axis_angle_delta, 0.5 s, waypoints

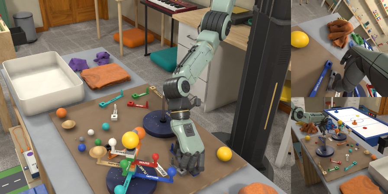R 451 569 815, 19 0 -98, -31 95 -6, 23, tips 22 27 129, 22 86 131, 8 52 90, -13 48 80. Base. Camera 691 1274 1543, -13 -84 -53, -99 16 0

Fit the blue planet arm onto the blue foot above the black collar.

position: -0.6 1.0 -1.2; rotation: 0.23 -0.30 0.93 3.8; gripper: 2.3; thumb: 0.0 0.0 0.0; middle: 0.0 0.0 0.0; ring: 0.0 0.0 0.0
